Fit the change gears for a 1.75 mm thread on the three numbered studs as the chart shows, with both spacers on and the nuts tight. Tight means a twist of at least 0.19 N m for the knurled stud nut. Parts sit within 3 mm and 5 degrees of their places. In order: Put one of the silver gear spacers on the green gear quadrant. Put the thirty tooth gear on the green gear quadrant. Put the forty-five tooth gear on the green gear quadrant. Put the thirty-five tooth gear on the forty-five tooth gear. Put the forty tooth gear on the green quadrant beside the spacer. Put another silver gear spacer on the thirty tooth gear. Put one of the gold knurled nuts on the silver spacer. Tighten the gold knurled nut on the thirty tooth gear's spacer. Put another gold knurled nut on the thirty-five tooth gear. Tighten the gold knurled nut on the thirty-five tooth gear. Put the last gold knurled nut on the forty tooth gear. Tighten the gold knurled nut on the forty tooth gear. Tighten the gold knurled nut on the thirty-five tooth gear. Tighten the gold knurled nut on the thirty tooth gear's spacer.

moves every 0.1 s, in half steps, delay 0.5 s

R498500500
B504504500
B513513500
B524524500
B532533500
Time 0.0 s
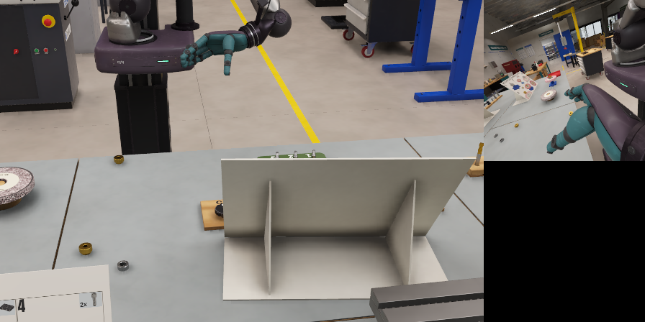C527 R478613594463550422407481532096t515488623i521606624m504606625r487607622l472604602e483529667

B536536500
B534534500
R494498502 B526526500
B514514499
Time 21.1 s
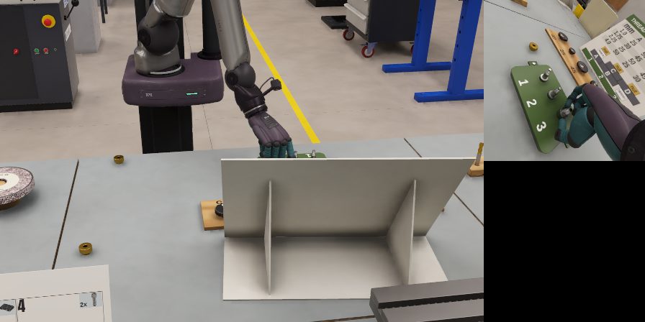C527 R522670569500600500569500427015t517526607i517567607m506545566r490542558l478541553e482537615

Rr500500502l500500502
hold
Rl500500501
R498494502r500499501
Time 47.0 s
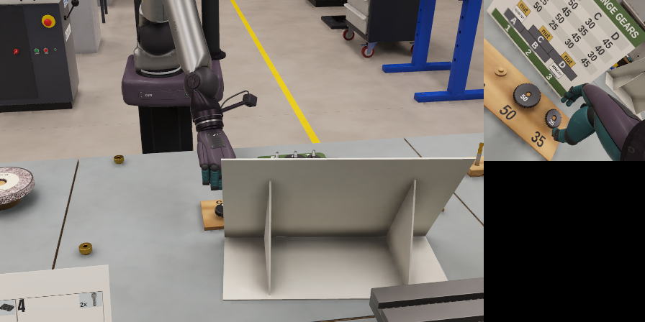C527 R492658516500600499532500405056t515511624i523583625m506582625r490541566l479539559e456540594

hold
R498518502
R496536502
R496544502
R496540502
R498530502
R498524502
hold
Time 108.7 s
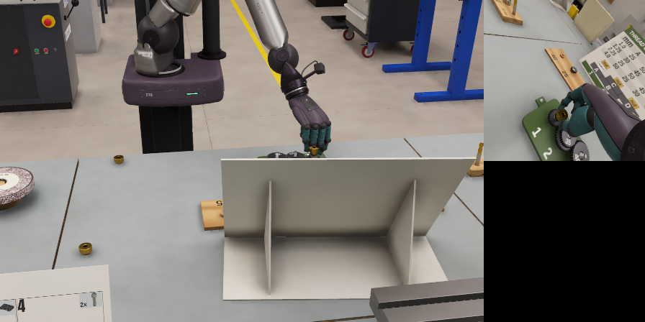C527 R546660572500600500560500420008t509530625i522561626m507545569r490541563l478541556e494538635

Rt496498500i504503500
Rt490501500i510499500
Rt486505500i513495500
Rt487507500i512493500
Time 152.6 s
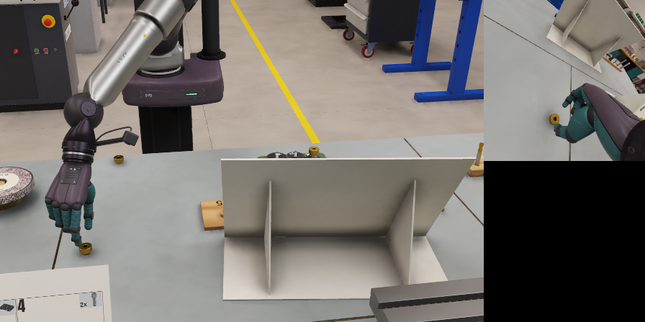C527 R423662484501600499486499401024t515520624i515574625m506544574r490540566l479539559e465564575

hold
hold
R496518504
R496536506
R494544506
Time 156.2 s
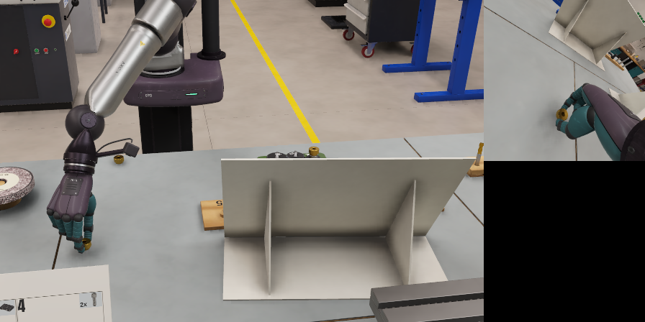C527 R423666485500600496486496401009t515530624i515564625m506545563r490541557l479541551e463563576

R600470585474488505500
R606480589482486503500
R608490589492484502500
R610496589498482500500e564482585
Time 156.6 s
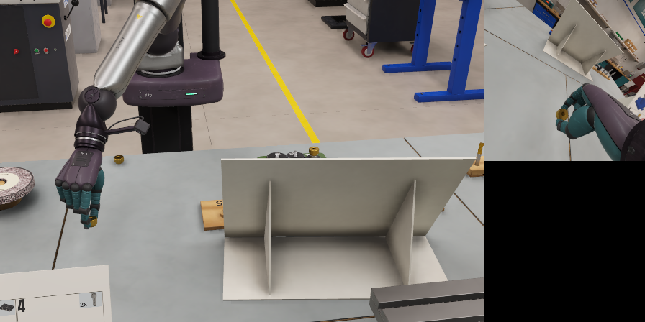C527 R428656489499598481487481403010t515530624i515564625m506545563r490543556l478542551e466554583

R610498589502480500500e554480587
R612500591502480500500
R612498591502478498500
R612500591502478498500
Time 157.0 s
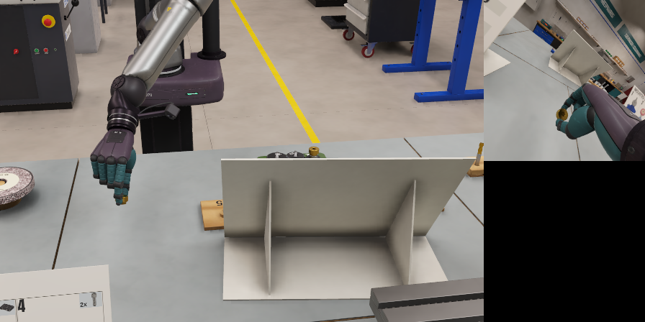C527 R443650500498594466494466406010t515530624i515564625m506545563r490543556l478542551e486554594

R612498589502476498500e526478591
R612500589502474500500e524482593
R612498589502474500500e520484593
R612500591502474500500e514484593
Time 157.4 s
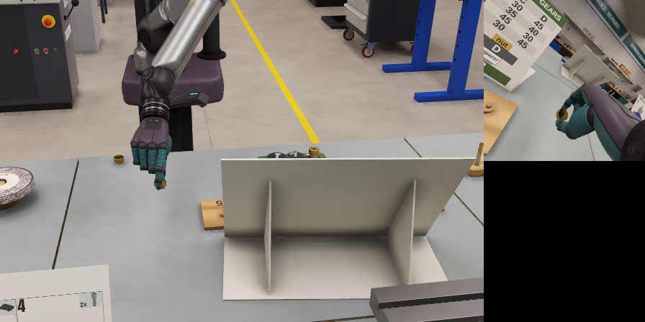C527 R461650514501594466503466406010t515530624i515564625m506545563r490543556l478542551e496551608

R610498591502472500500e510486591
R610498589502472500500
R610498589502470500500
R612498589506470500500
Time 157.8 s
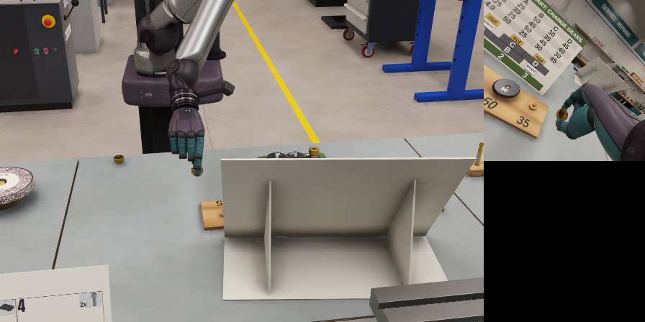C527 R479650528506594467515466407010t515530624i515564625m506545563r490543556l478542551e501548623

R612500589514470505500
R612500587522470509500
R610502583529470515500
R605502575531472520500
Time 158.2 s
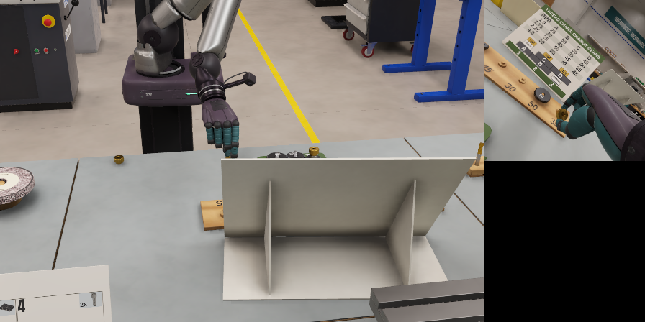C527 R497650542510594469529467410010t515530624i515564625m506545563r490543556l478542551e503546638

R589504564529476519500
R572504549525482517500
R550508534519488513500
R533508522514492509500
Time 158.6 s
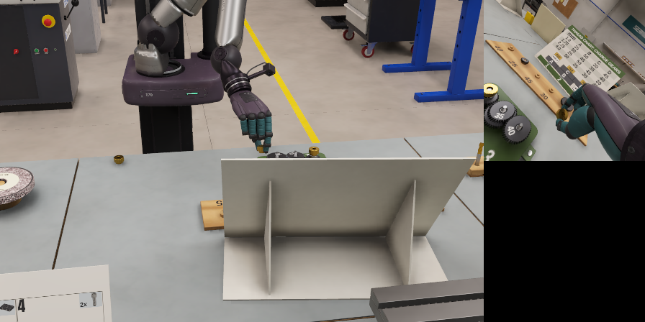C527 R515650557512596476544473414010t515530624i515564625m506545563r490543556l478542551e498541648

R517508513
hold
hold
hold
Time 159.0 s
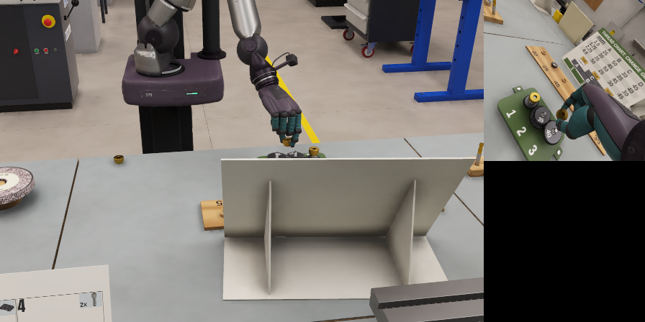C527 R530652568504600493557492418010t515530624i515564625m506545563r490543556l478542551e487533641

hold
R496512500
R496524498
R496530498
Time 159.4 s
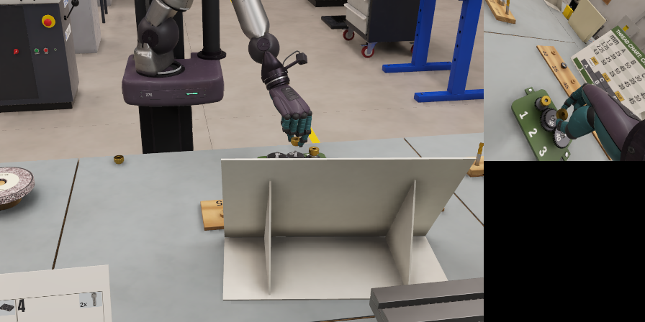C527 R535653571500600499560499420010t515530624i515564625m506545563r490543556l478542551e483532635

R498526500
R498522502
R498518502
hold
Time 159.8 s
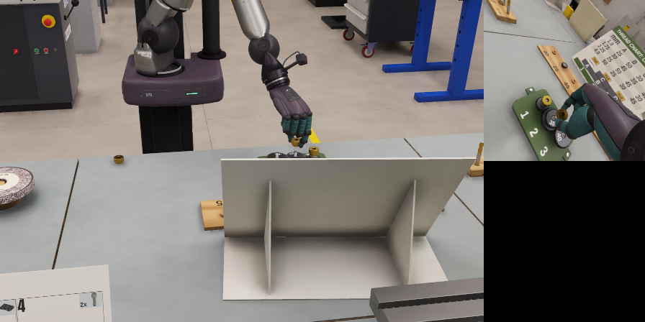C527 R535655571500600500560499420010t515530624i515564625m506545563r490543556l478542551e485533635

R496506500
R496502500
hold
hold
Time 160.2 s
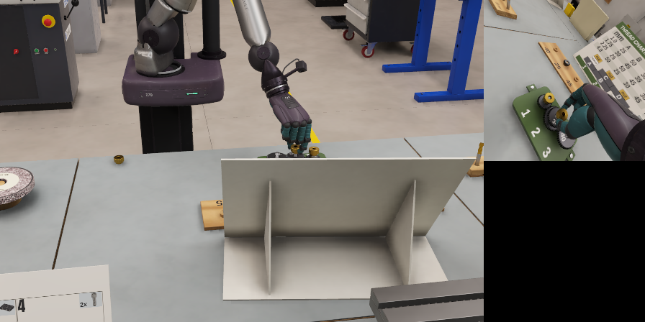C527 R535659571500600500560499420010t515530624i515564625m506545563r490543556l478542551e489535635

Rt500507498i501493498m500500501r500500501l500500501
Rt500496500i500504500m500500502r500499502l500499502
Rt498495500i501505500m500500503
Rt493497500i506503500m500500503r500499502l501499502
Rt488502500i512498500r500500502l501500502
Rt486506500i514494500m500500502r500500502
Rt490508500i509493500
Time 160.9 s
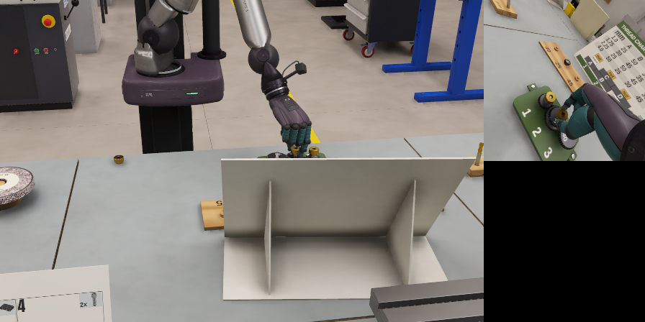C527 R535660571501600499560499420010t515529624i515563625m507545563r490543556l478542552e490536635

Rt499510500i502491499m500500502r500500501l500500501
Rt508513499i495487497
Rt512515498i492485495r500500501
Rt512508499i493488496
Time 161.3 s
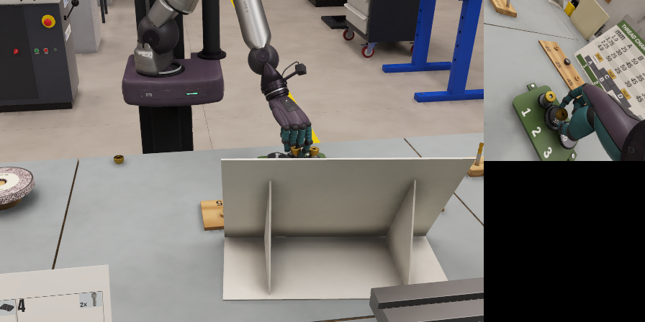C527 R534660571500600500560499420014t506526624i524566625m507545566r490542559l479541554e491536635

Rt512508499i494489496l500500501
Rt512509497i494489495
Rt512510497i494488495m500500501
Rt512511496i493488494
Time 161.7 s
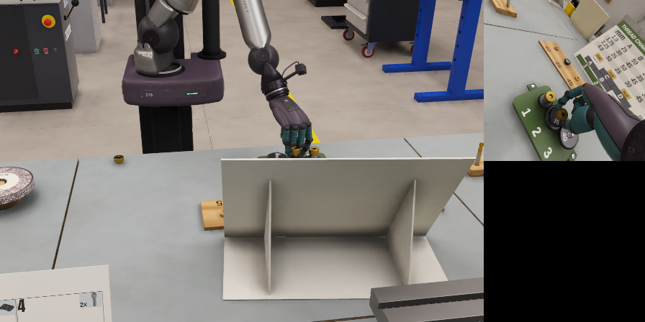C527 R535660571500600500560499420001t502536624i529558625m506545568r490542560l478541555e491536635

Rt512512495r500500501
Rt512514495i495486494
hold
Ri498485495l501500500
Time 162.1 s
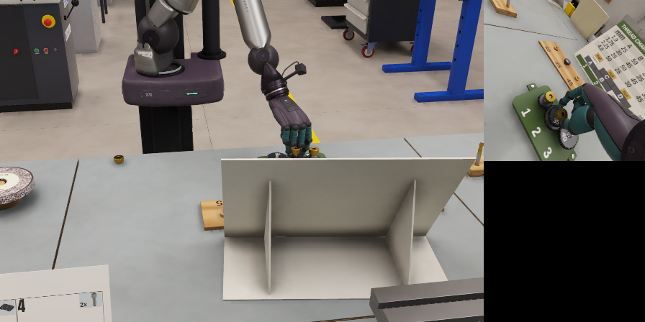C527 R534660571500600500560499420004t505533624i526560625m506545568r490542561l478541556e491536635

Rt502499500i498501500
Rt501496499i499504500
Rt500495500i500505500
Rt496497500i504503500
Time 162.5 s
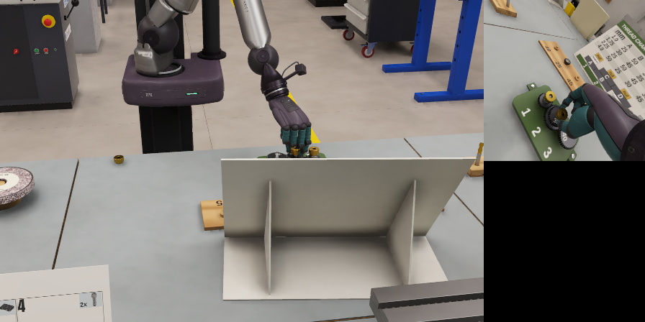C527 R534660571500600500560499420009t512530624i518563625m506545569r490542562l478541556e491536635

Rt490501500i510499500
Rt485505500i513495500
Rt487508500i512493500
Rt495509499i505492499
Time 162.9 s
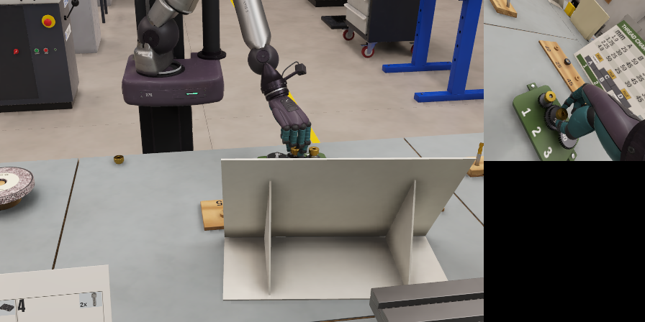C527 R534660571500600500560499420013t515527624i516565625m507545569r490542562l479541556e491536635

Rt505512499i497489498
Rt511515498i492485496
Rt513509499i493488496
hold
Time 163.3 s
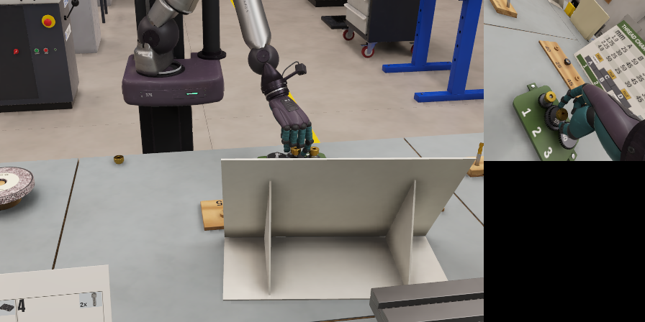C527 R535660571500600500560499420012t503527624i527564625m507545569r490542562l479541556e491536635

Rt512508498i494489495
R498500502t512510497i494488495
Rt512511496i493488494
Rt512512496
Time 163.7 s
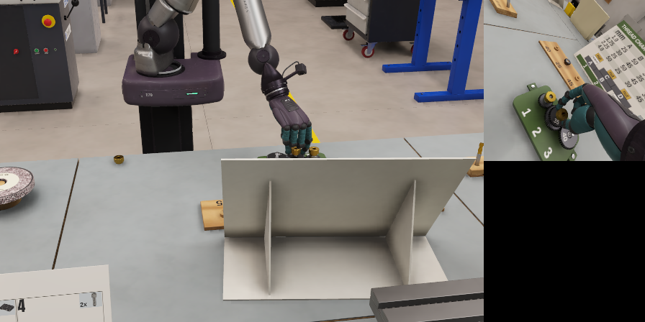C527 R535660571500600500560499420001t502536624i528558625m507545569r490542562l479541556e491536635

Rt512513495i494487494
Ri495486495
Rt510515495
Rt503500500i497501500
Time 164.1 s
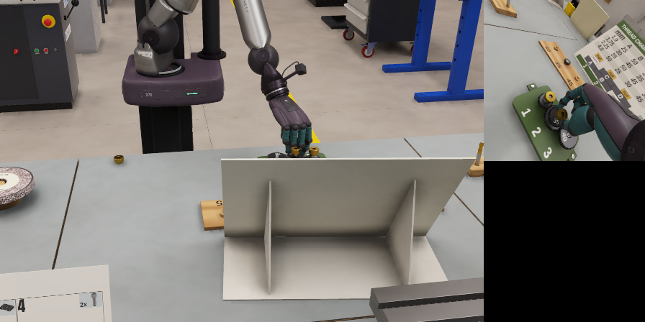C527 R535660571500600500560499420005t506533624i526560625m507545569r490542562l479541556e491536635

Rt501497500i499503500
Rt500495500i500505500
Rt498497499i502503499
Rt492499500i507501500
